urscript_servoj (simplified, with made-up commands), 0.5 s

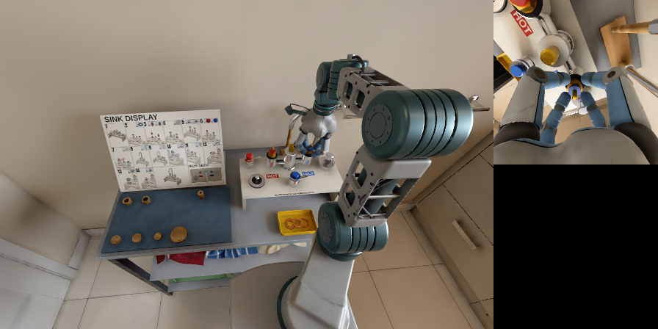R joints 34 -32 0 112 1 68 68, 512 -110 194, 0 -1 -100, 32 -95 1, 32, tips 0 -25 157, 26 0 158, 0 26 158, -25 0 157. Torso joints 575. Base. Head -5 50. Camera 17 156 722, 64 -6 -77, -9 -100 0
servoj([0.6007, -0.5576, -0.0012, 1.9540, 0.0152, 1.1852, 1.1854])
rq_move(204)
set_thumb([0.000, -0.025, 0.157])
set_index([0.026, 0.000, 0.158])
set_middle([0.000, 0.026, 0.158])
set_ring([-0.025, 0.000, 0.157])
set_torso([0.575])
set_base([0.000, 0.000, 0.0000])
set_head([-0.0877, 0.8733])

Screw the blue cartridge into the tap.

servoj([0.7088, -0.7001, 0.0423, 1.9013, -0.0091, 1.1986, 0.2040])
rq_move(203)
set_thumb([0.000, -0.026, 0.158])
set_index([0.025, 0.000, 0.158])
set_base([0.000, 0.000, -0.0001])
